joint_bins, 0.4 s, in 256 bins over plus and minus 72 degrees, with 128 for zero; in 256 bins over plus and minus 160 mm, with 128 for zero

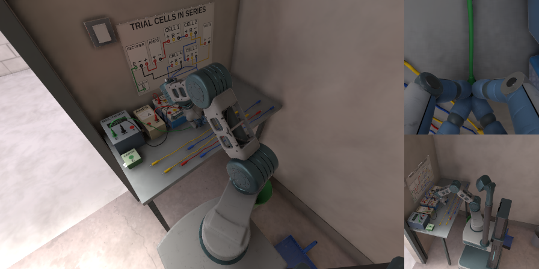R joints 62 -72 38 95 39 48 41, 541 -242 32, -4 -44 -90, 50 -79 36, 4, tips 0 -13 156, 14 0 156, 0 10 154, -10 0 155. Torso joints 527. Base. Head -34 50. Camera 4 120 695, 53 -36 -77, -56 -83 0

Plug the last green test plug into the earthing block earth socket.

128 128 127 128 129 129 127 0 128 134 124 118 128 122 128 119 122 137 128 122 128 128 128 128 128 128
